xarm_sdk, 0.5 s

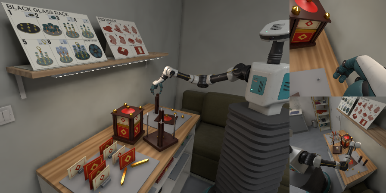R 485 -603 275, 1 -1 -100, 99 -14 1, 43, tips 15 18 124, 24 76 125, 6 76 125, -10 40 66, -21 39 60. Base. Camera 1006 691 724, -28 -90 -33, -95 30 0
arm.set_servo_cartesian([484.7, -603.2, 274.5, 179.5, 0.3, 81.7])
arm.set_gripper_position(381)
arm.move_thumb(15.2, 17.8, 123.9)
arm.move_index(23.6, 76.0, 125.4)
arm.move_middle(6.5, 75.6, 125.0)
arm.move_ring(-9.7, 40.2, 66.0)
arm.move_little(-21.4, 38.7, 59.9)
base.move(0.0, 0.0, 0.0)

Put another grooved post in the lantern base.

arm.set_servo_cartesian([485.4, -602.7, 274.6, 179.5, 0.3, 81.7])
arm.move_thumb(15.3, 17.6, 123.9)
arm.move_index(23.6, 76.1, 125.4)
arm.move_middle(6.4, 75.7, 124.9)
arm.move_ring(-9.8, 40.3, 66.1)
arm.move_little(-21.0, 39.1, 59.5)
base.move(-1.0, -62.1, -7.5)
